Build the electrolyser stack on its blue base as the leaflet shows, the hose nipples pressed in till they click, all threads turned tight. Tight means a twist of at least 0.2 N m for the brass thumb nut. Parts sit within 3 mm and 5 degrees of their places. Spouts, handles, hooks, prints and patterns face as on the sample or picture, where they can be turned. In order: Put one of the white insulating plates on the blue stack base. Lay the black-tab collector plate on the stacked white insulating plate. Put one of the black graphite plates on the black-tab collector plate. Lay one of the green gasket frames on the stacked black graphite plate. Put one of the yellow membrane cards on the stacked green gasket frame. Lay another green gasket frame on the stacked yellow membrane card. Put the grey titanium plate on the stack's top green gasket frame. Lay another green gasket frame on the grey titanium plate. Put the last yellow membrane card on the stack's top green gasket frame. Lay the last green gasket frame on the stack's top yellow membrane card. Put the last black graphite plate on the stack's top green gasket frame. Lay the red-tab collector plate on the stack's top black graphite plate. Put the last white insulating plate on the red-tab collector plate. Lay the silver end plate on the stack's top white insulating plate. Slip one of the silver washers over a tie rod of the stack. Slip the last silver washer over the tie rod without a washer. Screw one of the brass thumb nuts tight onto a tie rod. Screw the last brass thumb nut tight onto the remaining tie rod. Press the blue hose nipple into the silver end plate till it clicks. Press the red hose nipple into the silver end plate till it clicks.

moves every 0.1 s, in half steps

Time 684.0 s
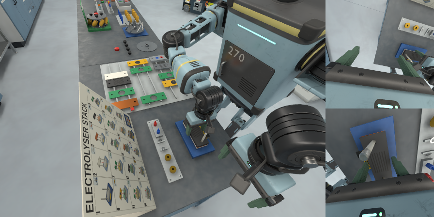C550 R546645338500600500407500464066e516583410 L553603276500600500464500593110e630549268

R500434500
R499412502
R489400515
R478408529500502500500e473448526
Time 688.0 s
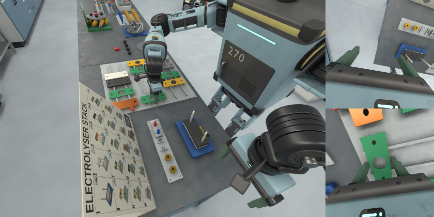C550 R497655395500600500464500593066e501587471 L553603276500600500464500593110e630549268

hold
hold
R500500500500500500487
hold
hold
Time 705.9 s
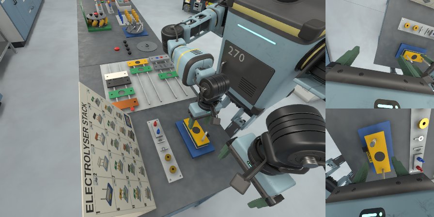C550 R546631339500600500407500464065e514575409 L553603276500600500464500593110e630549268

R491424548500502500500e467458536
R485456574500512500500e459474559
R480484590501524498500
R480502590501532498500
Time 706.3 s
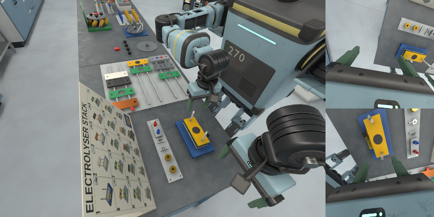C550 R543620353500600499404500473065e506570421 L553603276500600500464500593110e630549268

R481508584501536498500
R484512579501538498500
R485514577502538501500
R483518578502536501500
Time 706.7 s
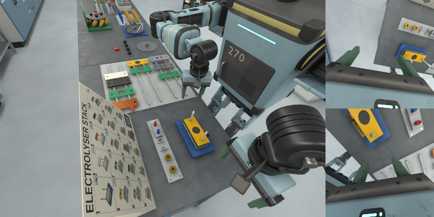C550 R539622370500600499400500500065e500573437 L553603276500600500464500593110e630549268

R483520578501536498500
R484522576501536498500e489508579
R484522576500536500500
R484522576500538500500
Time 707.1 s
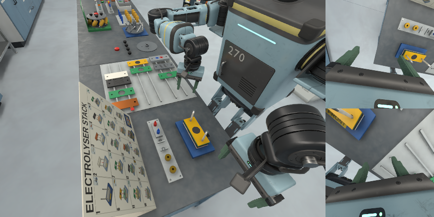C550 R535627387500600499404500526065e498575454 L553603276500600500464500593110e630549268

R484524576503538499500
R482524575503536499500
R482524575500536500500
R482524575500536500500
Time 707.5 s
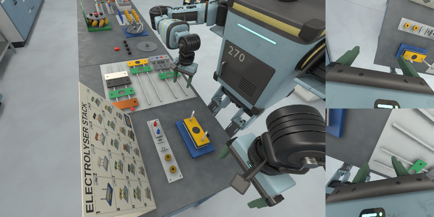C550 R532632403500600500415500552065e499578473 L553603276500600500464500593110e630549268

R480524574500536500500
R477524575500536500500
R477524575500538500500
R477524575500538500500
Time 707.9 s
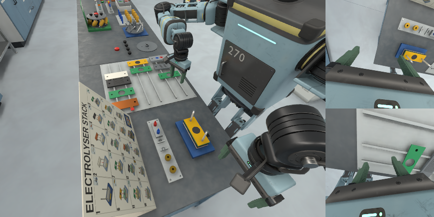C550 R527637419500600500432500574065e506579493 L553603276500600500464500593110e630549268

R477522575500536500500
R477522575502536501500
R480522574500536500500
R486524580500530500500
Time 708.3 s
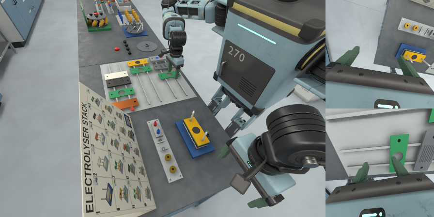C550 R523642435500600500455500589065e516576511 L553603276500600500464500593110e630549268

R494522582500524500500
R499518566500514500500
R500512544
R500506521
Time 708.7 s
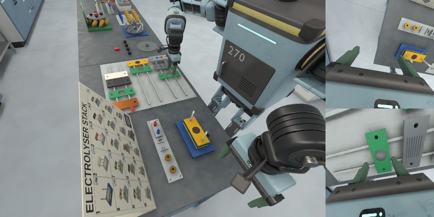C550 R522646449500600499465501594065e527571524 L553603276500600500464500593110e630549268

R500502507
hold
hold
hold
R495510497
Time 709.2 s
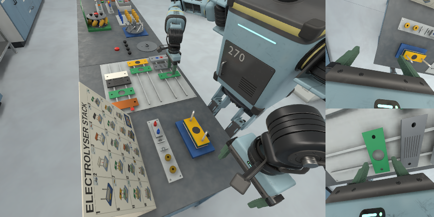C550 R522646450500600500465500594065e528570524 L553603276500600500464500593110e630549268

R490522494
R490532494
R491538495502502501500
R497532498
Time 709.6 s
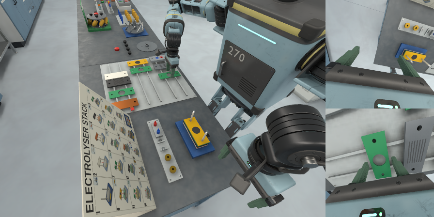C550 R520652449500600500466500594065e526573522 L553603276500600500464500593110e630549268

R498520499500500500500
hold
R500502500
hold
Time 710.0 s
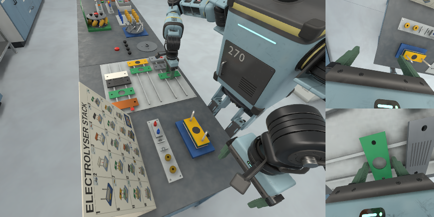C550 R520655449500600500466500594065e525574521 L553603276500600500464500593110e630549268

R500500500500500500488
hold
hold
hold
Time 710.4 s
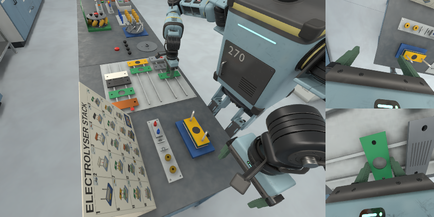C550 R520655449500600500466500594056e525574521 L553603276500600500464500593110e630549268

R500494500
R498482499
R496462495
R494440487500496500500
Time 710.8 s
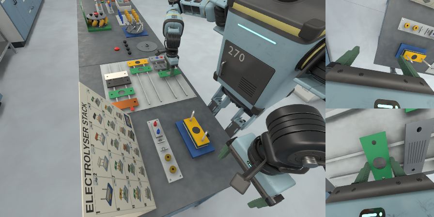C550 R519649448500600500465500594056e525573522 L553603276500600500464500593110e630549268

R499432467500488500500e480488483
R507442440500478500500e453498454
R516456421500470500500e438512432
R519464419500464500500
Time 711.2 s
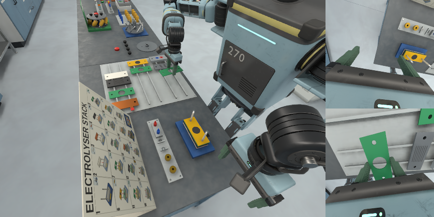C550 R521638435500600500449500586056e517573513 L553603276500600500464500593110e630549268

R520468422500462500500
R524472424500462500500
R525472422500464500500
R525472422500464500500
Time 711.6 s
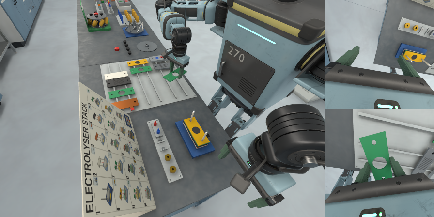C550 R526631418500600500427500569056e506576495 L553603276500600500464500593110e630549268

R524470424500464500500
R524470424500462500500e469490406
R522470423498462499500e475486404
R520472422500462500500e481488406
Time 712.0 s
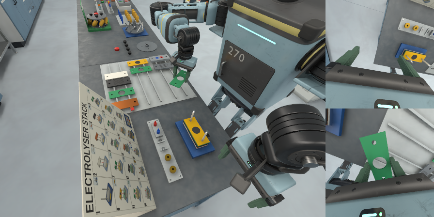C550 R531625402500600500411500546056e499574474 L553603276500600500464500593110e630549268

R520476422500464500500e488490405
R518474421500464500500
R520480422500464500500
R519484419498462499500
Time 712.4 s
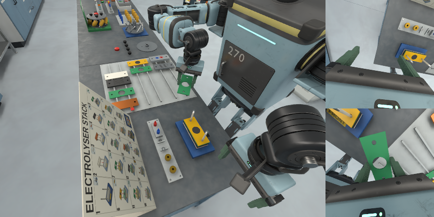C550 R535620385500600500402500520056e497572454 L553603276500600500464500593110e630549268

R520488417498462499500
R519490419500464500500
R519492419499464502500
R519496416499462502500
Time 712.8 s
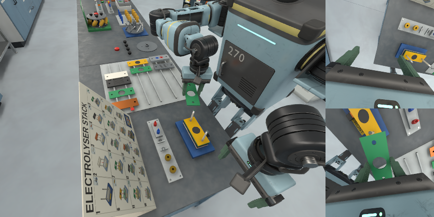C550 R539618367500600500400500492056e500571436 L553603276500600500464500593110e630549268

R519498416498462499500
R520500414498464499500
R520500417499470502500e535488428
R518500421499478502500
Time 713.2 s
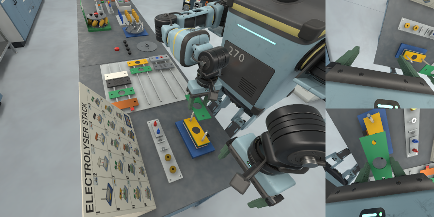C550 R543618349500600500405500468056e507569419 L553603276500600500464500593110e630549268

R515502435500486500500
R510508450
R506512466
R505514480497500501500
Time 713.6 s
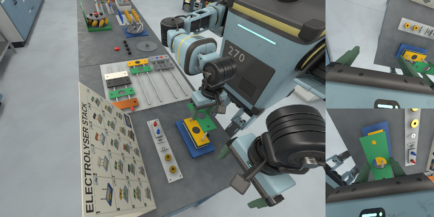C550 R545620339500600501407500464056e513569410 L553603276500600500464500593110e630549268

R503516490
R500514496
R499510497
R500506500
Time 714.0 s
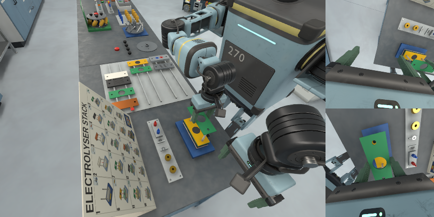C550 R546623338500600500407500464056e514571409 L553603276500600500464500593110e630549268

hold
hold
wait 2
R500502500
R500506500
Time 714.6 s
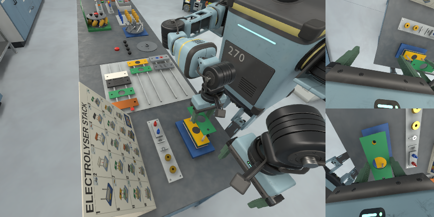C550 R546623338500600500407500464056e514571409 L553603276500600500464500593110e630549268

R500508500
R500510500
R500508500
R500504500
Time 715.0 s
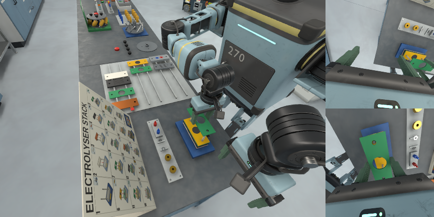C550 R546625338500600500407500464056e514572409 L553603276500600500464500593110e630549268

hold
hold
R500518500
R500540500
R500558500
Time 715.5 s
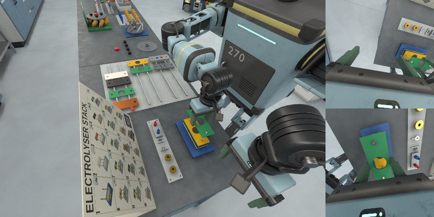C550 R546629338500600500407500464056e515575409 L553603276500600500464500593110e630549268

R498562499
R500554500e505522499
R500540500
R500524500
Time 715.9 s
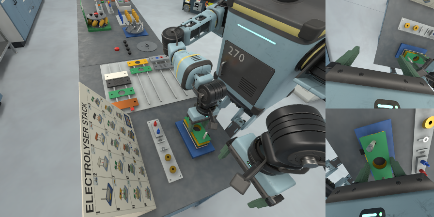C550 R546641338500600500407500464056e516580409 L553603276500600500464500593110e630549268

R500512500500500500510
hold
hold
hold
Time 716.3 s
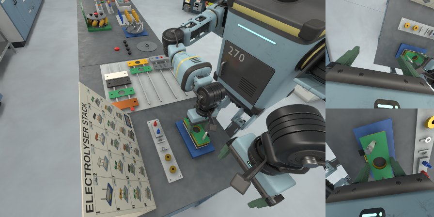C550 R546642338500600500407500464056e516581409 L553603276500600500464500593110e630549268

hold
hold
hold
hold
R500482500
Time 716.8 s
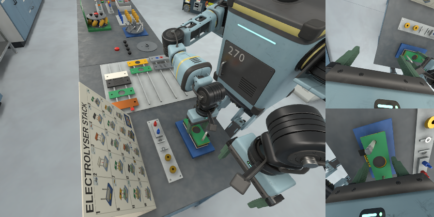C550 R546642338500600500407500464066e516581409 L553603276500600500464500593110e630549268

R500462500
R500434500
R500416507
R493416533500502500500
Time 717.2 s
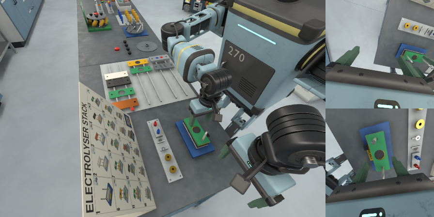C550 R546627339500600499407500464066e514574410 L553603276500600500464500593110e630549268

R486434564500504500500e462464550
R478464589501514498500e453480572
R474490601501524498500
R476508602501534498500
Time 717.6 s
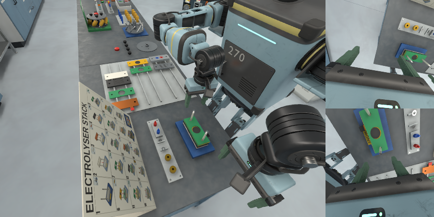C550 R541620358500600499403500476066e505570424 L553603276500600500464500593110e630549268

R476512597502538501500
R477516595503538499500
R478518594501538498500
R478520594501540498500
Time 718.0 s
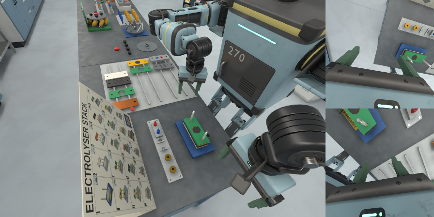C550 R536624379500600499400500505066e499573444 L553603276500600500464500593110e630549268

R476522593500540500500e489508598
R476522593502538501500e495504601
R476522593503538499500e502506603
R476522593501538498500e509508607
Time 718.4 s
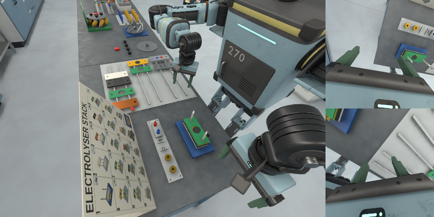C550 R531628398500600500406500533066e498575466 L553603276500600500464500593110e630549268

R476524593500538500500e517506610
R476524593500538500500
R473520591500538500500
R475522592500538500500
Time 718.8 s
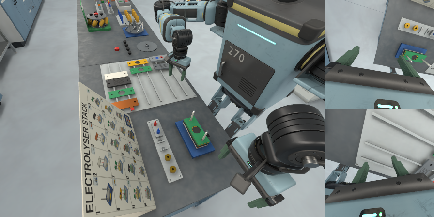C550 R526633418500600499419500559066e503576490 L553603276500600500464500593110e630549268

R473522591502538501500
R473522591503538499500
R475522592501538498500
R476522593500538500500
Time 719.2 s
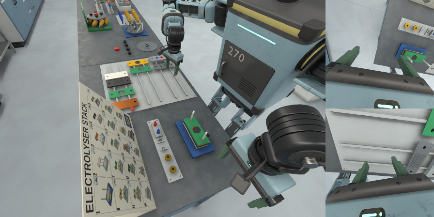C550 R520638438501600500439500579066e516573512 L553603276500600500464500593110e630549268

R478522594500538500500
R478522594500538500500
R480522595500536500500
R481522596502530501500
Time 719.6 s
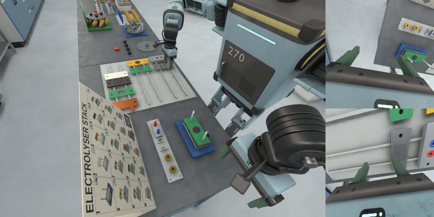C550 R516643458501600500463500593066e533566528 L553603276500600500464500593110e630549268

R482522591502522501500
R487518571500512500500
R491512548500506500500
R493504524
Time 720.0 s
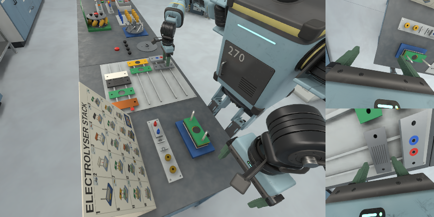C550 R513646471501600500471500596066e544560535 L553603276500600500464500593110e630549268

R496500507
hold
hold
hold
R495510497
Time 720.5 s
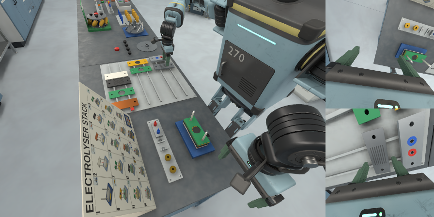C550 R513646472500600500471500596066e544560535 L553603276500600500464500593110e630549268

R490520497
R490530497
R492534498
R497528498
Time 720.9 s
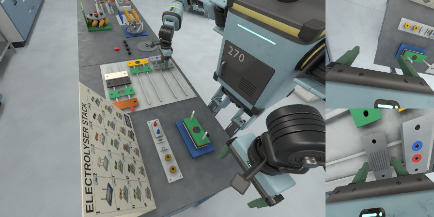C550 R511652471501600500471500596066e541562533 L553603276500600500464500593110e630549268

R498518499
hold
hold
hold
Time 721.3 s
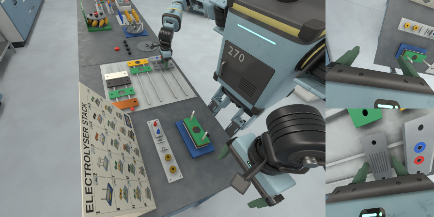C550 R511654471500600500471500596066e540563533 L553603276500600500464500593110e630549268

R500500500500500500486
hold
hold
hold
R500494500
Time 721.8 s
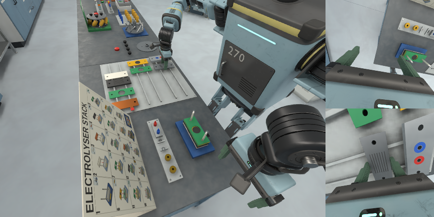C550 R511654471500600500471500596056e540563533 L553603276500600500464500593110e630549268

R500480500
R502458492499498502500
R506436478499496502500
R512430451500490500500
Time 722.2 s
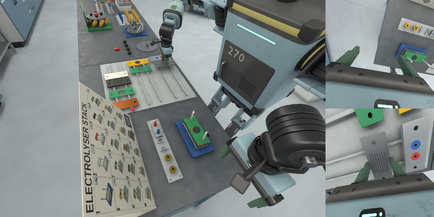C550 R511646469500600500469500595056e542561534 L553603276500600500464500593110e630549268

R518446421501478498500
R520462403500468500500
R521470401500464500500
R522472402500462500500e417528431
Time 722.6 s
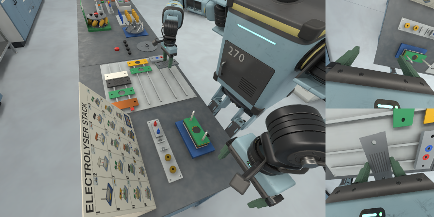C550 R515636450500600500450500587056e529568525 L553603276500600500464500593110e630549268

R526474404500462500500
R525472406500462500500
R527474405498462499500
R527472405498460499500
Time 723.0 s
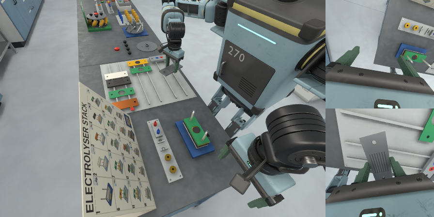C550 R521631430500600500428500569056e512573507 L553603276500600500464500593110e630549268

R529470406500460500500e439504390
R529470406500462500500e446498385
R527472405500462500500e456496384
R527472405500462500500
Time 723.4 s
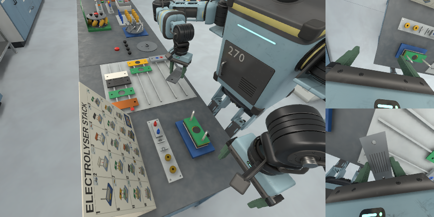C550 R527625410500600500411500545056e501573482 L553603276500600500464500593110e630549268

R526472407500462500500
R526474404498462499500
R526478404498462499500
R526482404499462502500
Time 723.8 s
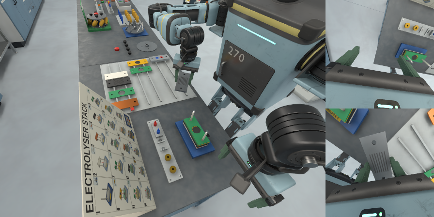C550 R532620390500600500402500518056e497572458 L553603276500600500464500593110e630549268

R526486404499462502500
R526488404500462500500e516488401
R526492404500460500500e521488404
R525496401498462499500e528490408
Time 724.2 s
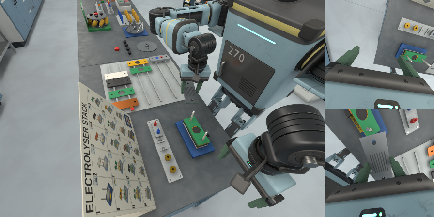C550 R538618369500600501401500489056e500570436 L553603276500600500464500593110e630549268

R526498399498462499500
R524496403497468501500
R524500410499478502500
R521502424499488502500
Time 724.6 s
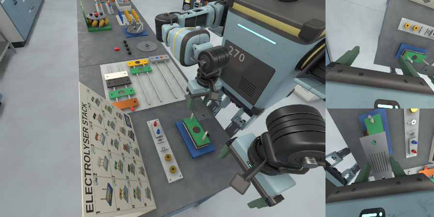C550 R543618348500600501406500467056e509569417 L553603276500600500464500593110e630549268

R514504444497494501500
R508508463
R503514479
R503516488500500500500
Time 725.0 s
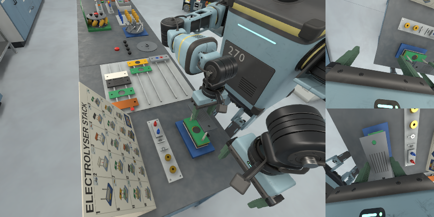C550 R546620339500600500407500464056e514570409 L553603276500600500464500593110e630549268

R501514494
R499510497
hold
hold
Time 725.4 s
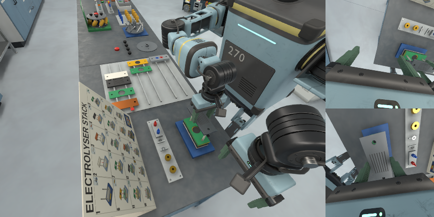C550 R546622338500600500407500464056e514571409 L553603276500600500464500593110e630549268

hold
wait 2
R500500500
R500504500
R500508500
